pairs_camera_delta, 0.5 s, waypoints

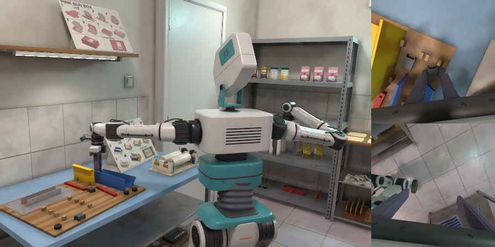R 565 163 1699, -3 98 19, 95 -3 32, 128. L -488 278 1668, -3 98 19, 1 -19 98, 31. Base. Camera 635, 3 -98 -19

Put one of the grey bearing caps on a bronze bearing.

R: position x=+0 y=+0 z=+0 | L: position x=+0 y=+0 z=+0 rotation rx=+0.1 ry=+0.0 rz=+0.1 grip=-31 | base forward=+0 left=+0 turn_left=+0.0
